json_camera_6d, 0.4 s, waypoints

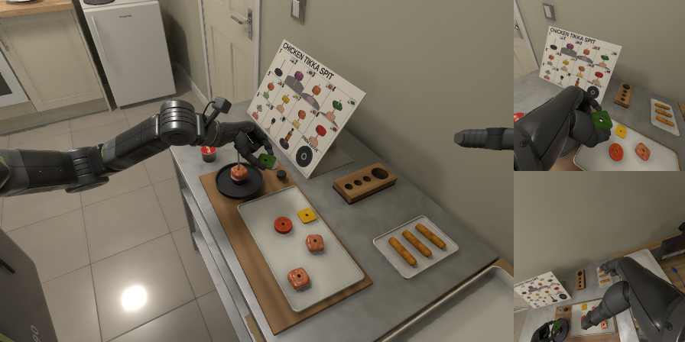R 237 -19 271, -27 -13 95, 95 15 29, 96, tips 15 -12 123, 21 106 124, 4 106 125, -13 107 122, -28 104 102. L 20 -31 713, 65 69 32, -36 65 -67, 23, tips 16 -20 124, 15 -73 126, 6 -44 69, -10 -41 61, -22 -40 55. Camera 675, 2 -72 -70
{"right": {"position": [0.237, -0.019, 0.271], "rotation": [0.177, -0.980, -0.089, 0.947, 0.145, 0.286], "gripper": 0.096, "thumb": [0.015, -0.012, 0.123], "index": [0.021, 0.106, 0.124], "middle": [0.004, 0.106, 0.125], "ring": [-0.013, 0.107, 0.122], "little": [-0.028, 0.104, 0.102]}, "left": {"position": [0.020, -0.031, 0.713], "rotation": [0.669, -0.318, -0.672, -0.365, 0.647, -0.670], "gripper": 0.023, "thumb": [0.016, -0.020, 0.124], "index": [0.015, -0.073, 0.126], "middle": [0.006, -0.044, 0.069], "ring": [-0.010, -0.041, 0.061], "little": [-0.022, -0.040, 0.055]}}

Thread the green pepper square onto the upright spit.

{"right": {"position": [0.236, -0.019, 0.271], "rotation": [0.176, -0.980, -0.090, 0.948, 0.144, 0.285], "gripper": 0.096, "thumb": [0.015, -0.012, 0.123], "index": [0.021, 0.106, 0.124], "middle": [0.004, 0.106, 0.125], "ring": [-0.013, 0.107, 0.122], "little": [-0.028, 0.104, 0.102]}, "left": {"position": [-0.053, -0.104, 0.775], "rotation": [0.669, -0.317, -0.672, -0.365, 0.648, -0.669], "gripper": 0.008, "thumb": [0.015, -0.025, 0.124], "index": [0.015, -0.067, 0.125], "middle": [0.006, -0.044, 0.069], "ring": [-0.010, -0.040, 0.061], "little": [-0.021, -0.040, 0.055]}}
